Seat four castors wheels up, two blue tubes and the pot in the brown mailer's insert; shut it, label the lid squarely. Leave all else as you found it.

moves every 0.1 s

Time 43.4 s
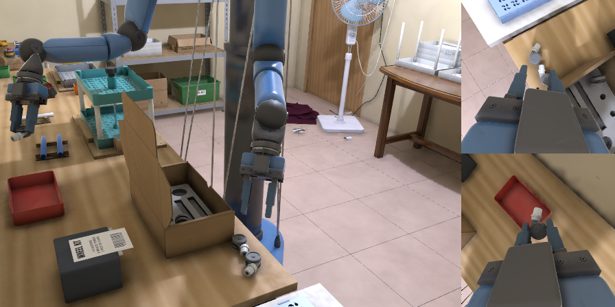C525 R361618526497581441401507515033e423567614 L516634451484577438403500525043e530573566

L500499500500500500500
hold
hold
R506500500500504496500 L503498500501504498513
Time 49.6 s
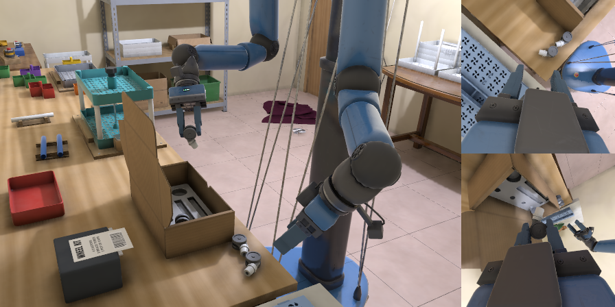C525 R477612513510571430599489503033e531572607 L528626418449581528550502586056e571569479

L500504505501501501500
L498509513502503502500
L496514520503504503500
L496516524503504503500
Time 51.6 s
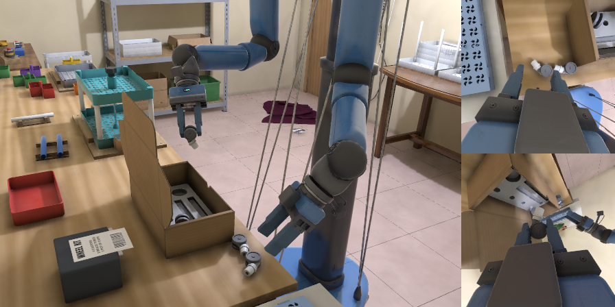C525 R477612512510571430599489503033e531572607 L520639433437577488481500598056e577573514

L497502502500485500500
hold
hold
hold
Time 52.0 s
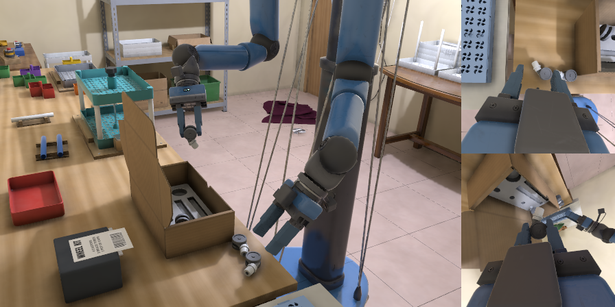C525 R477612513510571430599489503033e531572607 L519639433439577480468500595056e579572518

hold
L497503498501497498497
L493506496503493496497
L488509493505488494500
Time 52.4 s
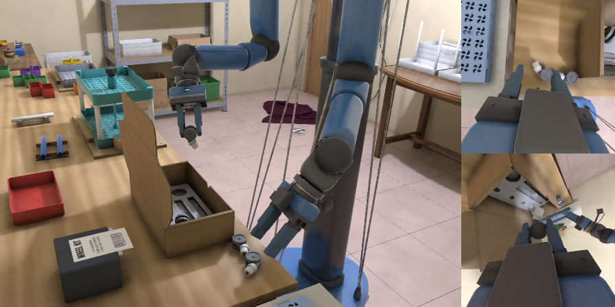C525 R477612513510571430599489503033e531572607 L518641432442579479463499593056e579572516

L484510491505483492500
L485509494503481492500
L488506497501480494500
L493504502500478496500
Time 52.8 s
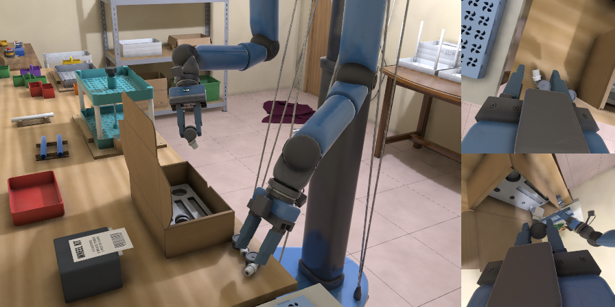C525 R477612512510571430599489503033e531572607 L512644429457585470442499582053e579573511

L496502506498478498500
L499501509497478499500
L502499510497478500500
L505496511496478501500
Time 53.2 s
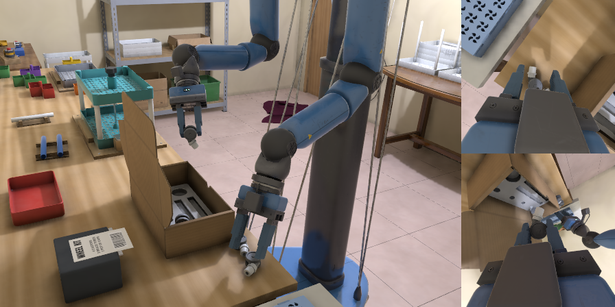C525 R477612513510571430599489503033e531572607 L511645433474585454417504555053e582573512

L507495514496478502500
L509496516495477503500
L510499516495477504500
L508507512495479505500
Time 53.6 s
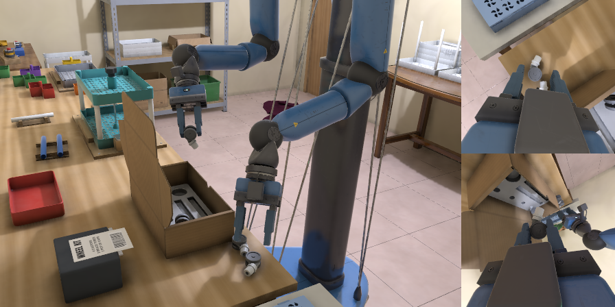C525 R477612512510571430599489503033e531572607 L514644440488580441403503524053e587572512

L504515505495483504500
L501518496496490503500
L499518489498496501500
L499516488
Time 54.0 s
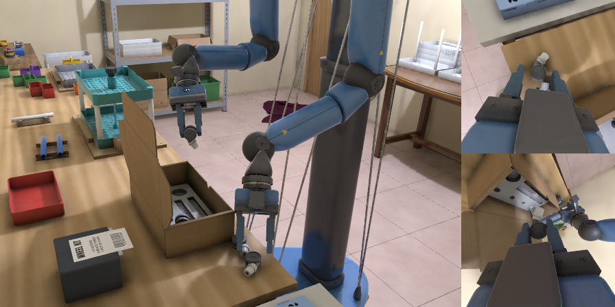C525 R477612512510571430599489503033e531572607 L515651439495576435400500507053e583573509

L500513490
L501507494
hold
hold
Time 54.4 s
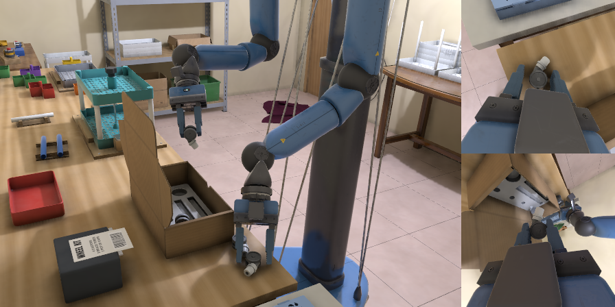C525 R477612512510571430599489503033e531572607 L515655436495576435400500507053e580573508

hold
R497502492499500501500 L500500500501500500473
R494505482498501501500
R491508470497502502500
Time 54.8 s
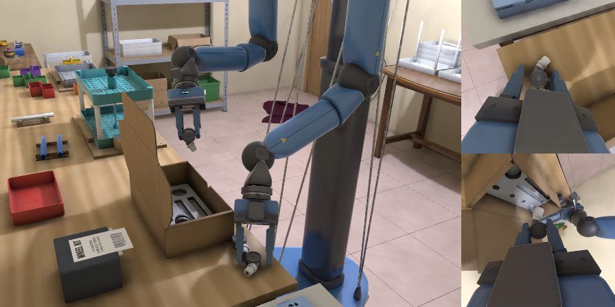C525 R476613510509570429599489503033e529573605 L515654436495577436400500507053e580573508

R487510460497503503500
R486511454497503504500
R485512452497504504500
R485513452497504504500
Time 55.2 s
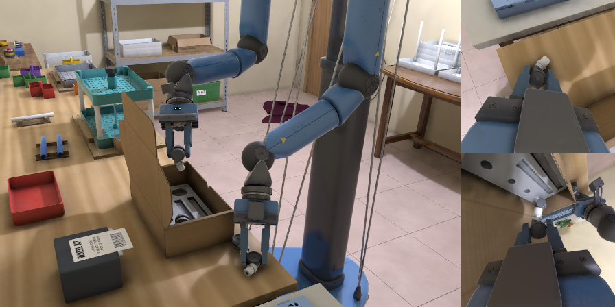C525 R471618492503567426600494499033e519573595 L515654436495577436400500507033e580573508

R486514454497504505500
R489520463498504504500
R493525475499503502500 L500498500500500500490
R496524488 L500491500
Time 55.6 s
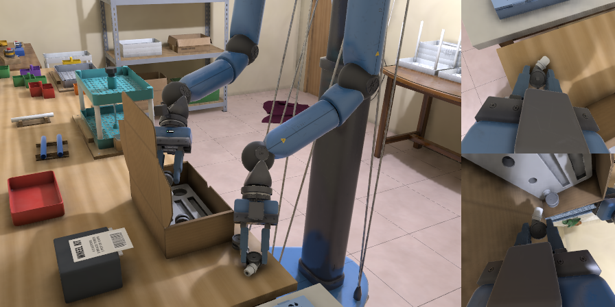C525 R465628473495565424600499493033e511571583 L515654436495577436400500507033e580573508

R498519497500501501500 L500482500499500499500
R500510501 L499472501499504496500
L499467502499508492500
R500500500 L499473502498515485500
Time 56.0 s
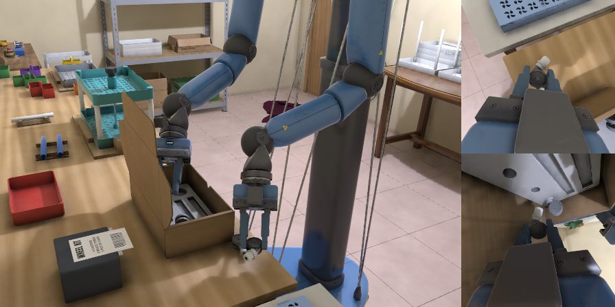C525 R464633472494565424600500492033e510570581 L515643436496576436401506513033e584573510

L498483502497521479500
L496490503498523476500
L495492504499524476500
L495492505499525476500
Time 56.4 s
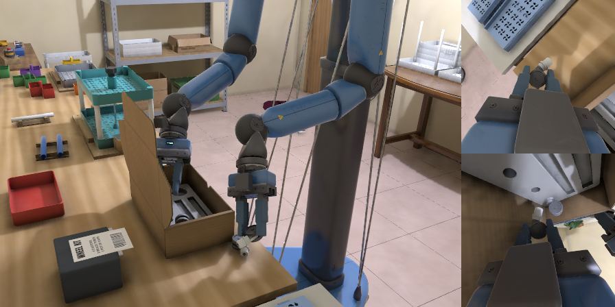C525 R464633472494565424600500492033e510570580 L514638437499575434415535540033e583573509

L495493506499525476500
L494493507499524477500
L493493507499524477500
L493493506499525476500
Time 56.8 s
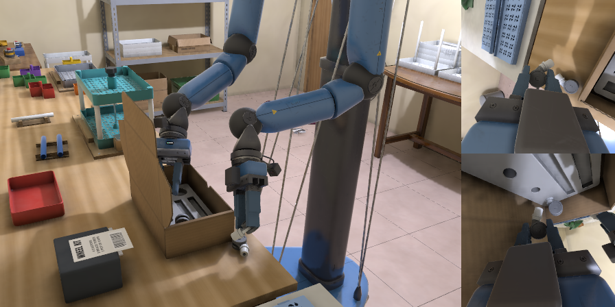C525 R464633472494565424600500492033e510570580 L511635440501574432459562567033e582573508

L493493505499524476500
L493492505499524477500
L493491504499524476500
L493490504499524476500
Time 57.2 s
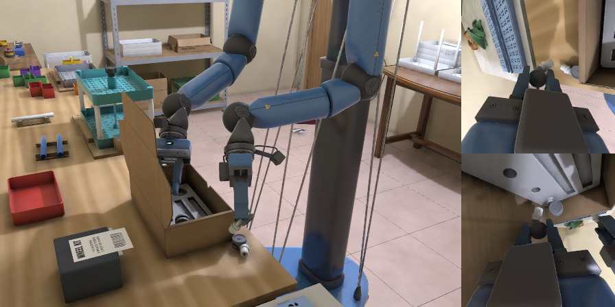C525 R464633472494565424600500492033e510570580 L508631442503572430510569572033e581573507

L492490503499524476500
L492491503499525476500
L492491503499524476500
L491491503498524476500
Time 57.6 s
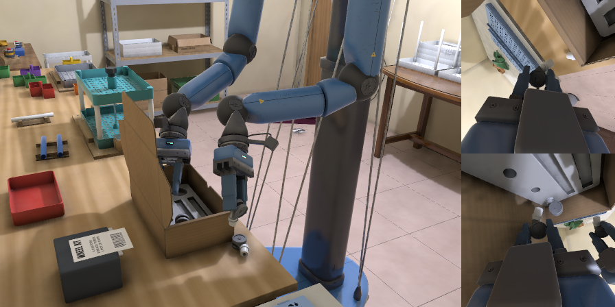C525 R464633472494565424600500492033e510570580 L504627444502570428558557558033e579573506

L490491504498524476500
L490491504498524476500
L489491503498524476500
L488491502498524476500
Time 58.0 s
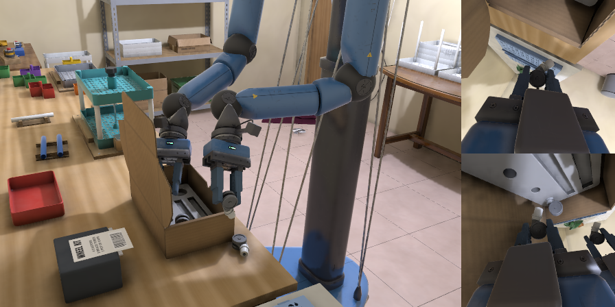C525 R464633472494565424600500492033e510570580 L499623445500567426591531528033e577573506

L488490502498524476500
L488490502498523477500
L488490502497521479500
L491492501497516484500
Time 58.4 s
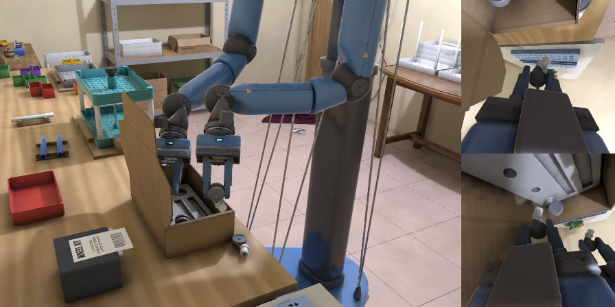C525 R464633472494565424600500492033e510570580 L494619446497564423600497494033e574573505

L494495500498511490500
L497497500499506495500
hold
hold
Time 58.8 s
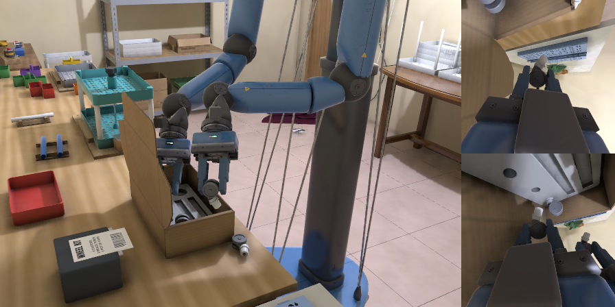C525 R464633472494565424600500492033e510570580 L492617446495563423598487484033e574573505

hold
R501507501
R501515501
R501517501499500500500
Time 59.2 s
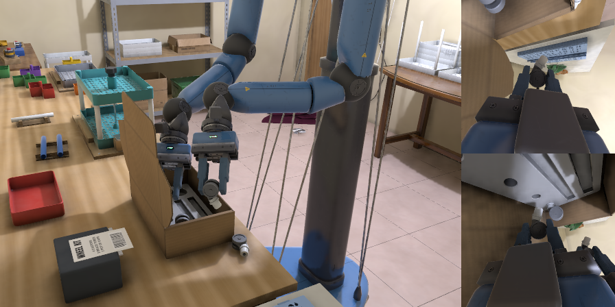C525 R465637472494564424600500493033e509570580 L492617446495563423598487484033e574573505

R501515501
R500512501
R500509500
R500507500
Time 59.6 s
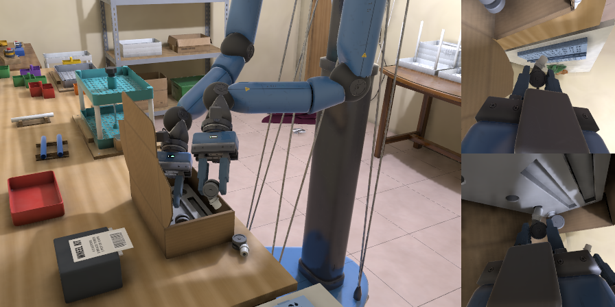C525 R465642473494564423600500492033e508569578 L492618446495563423598487484033e574573505

R501506500
R503505500
R505504499
R506505500
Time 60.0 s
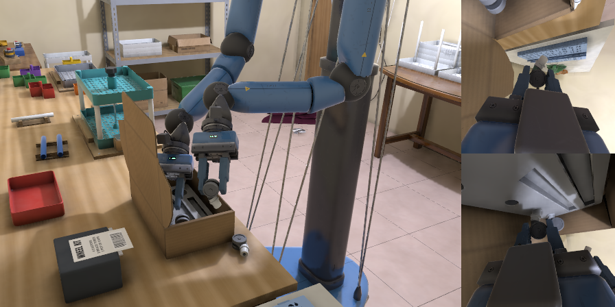C525 R466643473494563423600500492033e508569577 L492617447495563423598487484033e574573505

R507507500
R507508499
R506508500
R505508500
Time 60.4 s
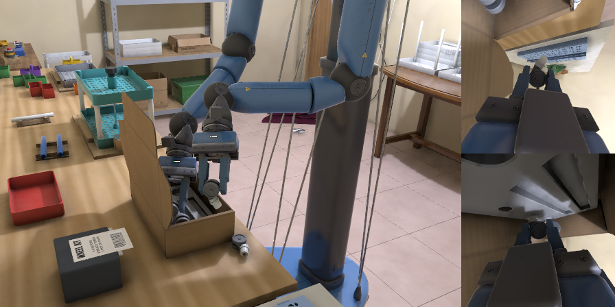C525 R468645472493564423600501492033e508569577 L493618446495563423598487484033e574573505

R505508500
hold
hold
hold
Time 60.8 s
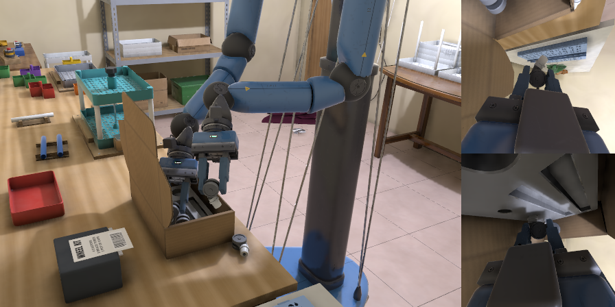C525 R468646472493563423600502492033e508569577 L492617447495563423598487484033e574573505

R500500499500500500500
hold
hold
hold
hold
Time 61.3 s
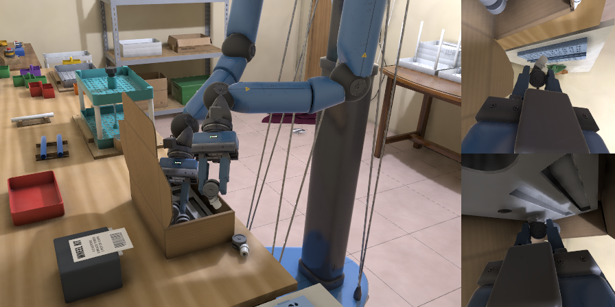C525 R468646472493563423600502492033e509569577 L492617446495563423598487484033e574573505

R500500500
hold
hold
hold
R500500500500500500510
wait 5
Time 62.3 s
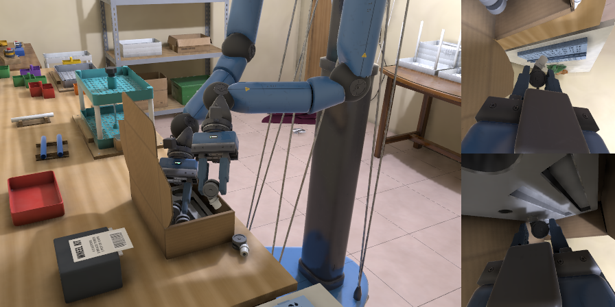C525 R468646472493563423600502492043e509569577 L492618446495563423598487484033e574573505

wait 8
R500499501
R502494504501499498500
R503487509
R502478514501498500500
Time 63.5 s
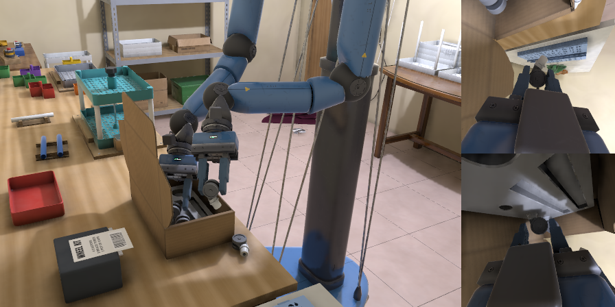C525 R469643474494564423600500493043e510570580 L492618446495563423598487484033e574573505

R500472518501497503500
R496473524504490511500
R491477531507483518500
R489482534509479522500
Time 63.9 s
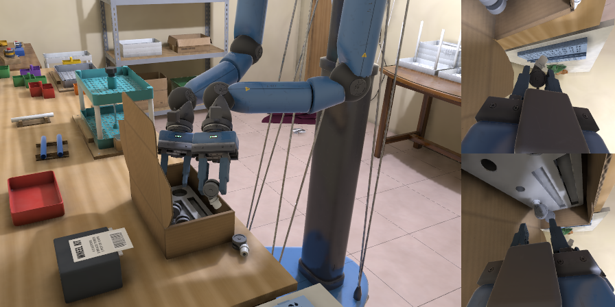C525 R467632485495568427598515508043e516572590 L493617446495563423598487484033e574573505

R489486535510478523500
R489488536510477523500
R489488537511476522500 L499500501
R490487538511476522500 L494502506501500500500
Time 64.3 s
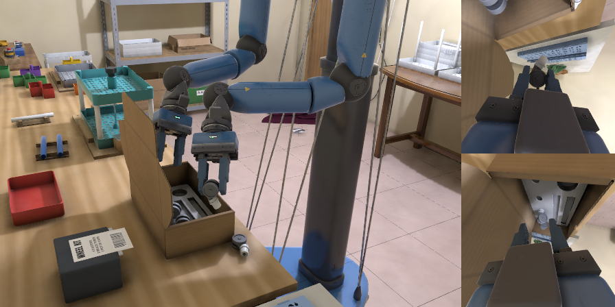C525 R462626501494577436579542544043e520573597 L492618446495563423598487484033e574573505

R490486539511476522500 L486504512
R489484540512476522500 L478505521502500500500
R489482540513476522500 L472505529502501501500
R489479540513476521500 L469504536502501502500
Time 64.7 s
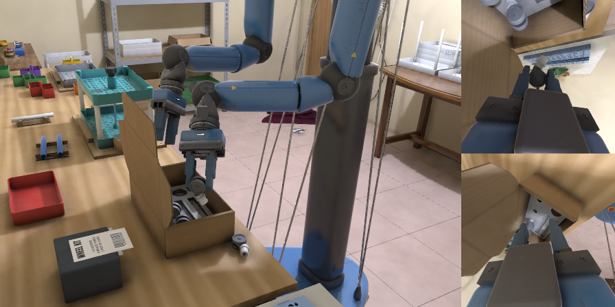C525 R458618518488584448542552574043e525573602 L483620455495565424598488483033e566573505

R489477541513476521500 L470504540502501503500
R489476542514476521500 L471504541502502504500
R489475542516476520500 L472504541501503504500
R489473541517477520500 L470505540500503504500
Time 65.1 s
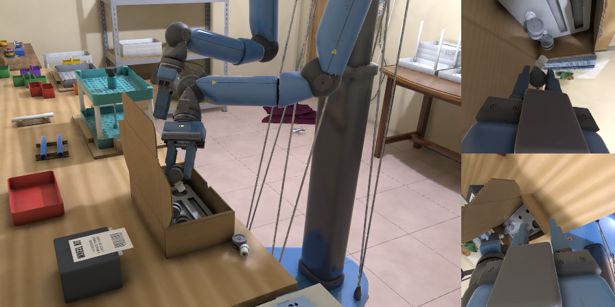C525 R453608537478589460497540591043e530573605 L470622473489566425598493480033e555571508

R488472541517477519500 L468507537500504505500
R488472540517478517500 L472514528500504505500
R489474536517480516500 L479522517501503503500
R493480527514485512500 L489522508
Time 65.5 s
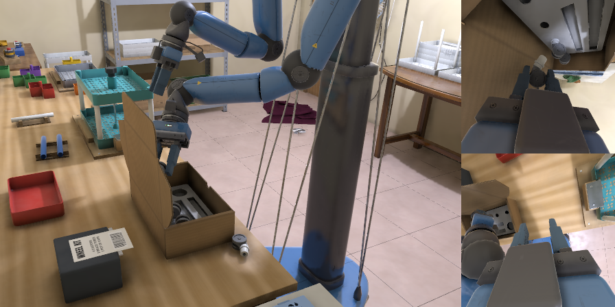C525 R448595554464590473460511591043e534572606 L459628486482564426597499476033e544567512

R496486518510490507500 L497518502501500501500
R498493509505495504500 L500510500
hold
hold
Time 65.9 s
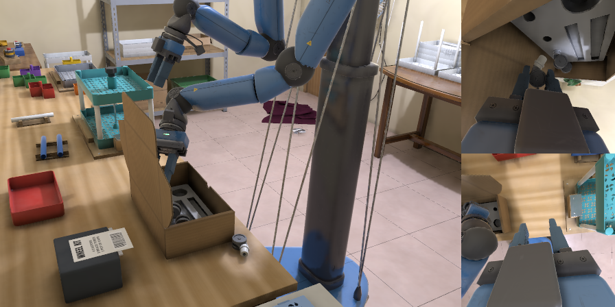C525 R447592559460589478451500587043e535572606 L458633486481565426597500476033e541566513

L501500500
hold
hold
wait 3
L501507498499500500500
